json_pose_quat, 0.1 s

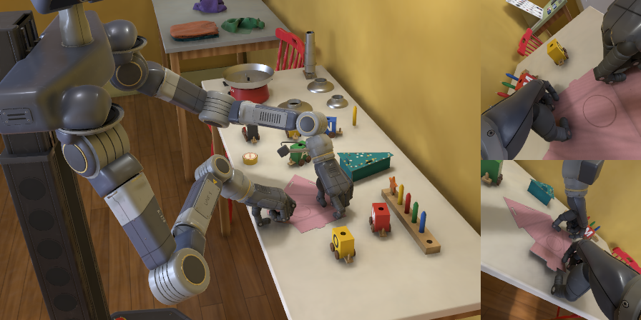R 440 -17 5, 18 2 -98, 97 13 19, 16, tips 17 26 106, 17 69 107, 6 44 74, -10 40 66, -21 39 60. L 581 17 -3, 1 -1 -100, -38 93 -1, 24, tips 17 -20 106, 17 -74 107, 6 -43 74, -10 -40 66, -21 -39 60. Base. Camera 354 -1183 876, 0 86 -50, 100 -4 -6
{"right": {"position": [0.440, -0.017, 0.005], "rotation": [0.062, 0.655, 0.750, 0.070], "gripper": 0.016, "thumb": [0.017, 0.026, 0.106], "index": [0.017, 0.069, 0.107], "middle": [0.006, 0.044, 0.074], "ring": [-0.010, 0.040, 0.066], "little": [-0.021, 0.039, 0.060]}, "left": {"position": [0.581, 0.017, -0.003], "rotation": [0.004, -0.193, 0.981, -0.006], "gripper": 0.024, "thumb": [0.017, -0.020, 0.106], "index": [0.017, -0.074, 0.107], "middle": [0.006, -0.043, 0.074], "ring": [-0.010, -0.040, 0.066], "little": [-0.021, -0.039, 0.060]}, "base": [0.000, 0.000, 0.000]}

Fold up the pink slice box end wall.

{"right": {"position": [0.440, -0.017, 0.002], "rotation": [0.068, 0.655, 0.749, 0.077], "gripper": 0.017, "thumb": [0.017, 0.024, 0.106], "index": [0.017, 0.070, 0.107], "middle": [0.006, 0.043, 0.074]}, "left": {"position": [0.580, 0.018, -0.012], "rotation": [0.001, -0.194, 0.981, -0.001], "gripper": 0.030, "thumb": [0.019, -0.017, 0.108], "index": [0.015, -0.080, 0.111], "middle": [0.006, -0.043, 0.075], "ring": [-0.010, -0.041, 0.066]}}
